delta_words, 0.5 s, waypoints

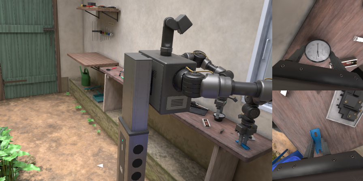R 665 692 1138, 0 100 0, 96 0 26, 23. L 634 664 1459, 0 100 0, -56 0 -83, 82. Base. Camera 1516, 2 33 94, 100 -6 0

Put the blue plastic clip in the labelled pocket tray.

R left 64 up 80 away 36 ccw 2 close 5 L left 50 up 92 away 16 cw 16 close 6 B500500500
